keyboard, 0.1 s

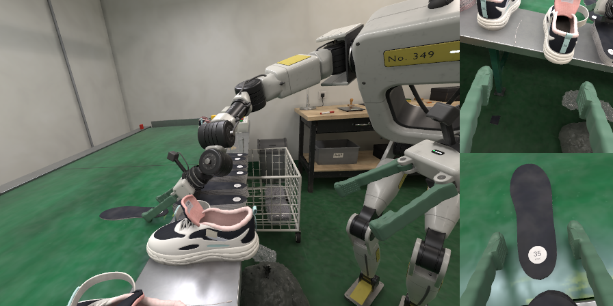R -260 349 569, -82 56 9, 11 0 99, 79. L 208 221 319, -87 50 4, 5 0 100, 108. Camera 363, -3 32 95, 100 8 0

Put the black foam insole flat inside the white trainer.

-
